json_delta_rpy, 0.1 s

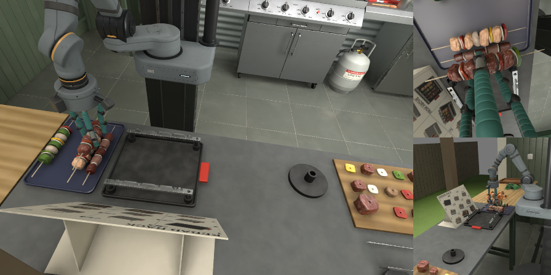R 446 -132 918, 1 -1 -100, -87 -49 0, 52. Base. Camera 924 232 1499, -68 -1 -73, -12 99 9

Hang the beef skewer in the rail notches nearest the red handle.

{"arm": {"position": {"x": 1.5, "y": 26.7, "z": -0.2}, "grip": 0.37}}
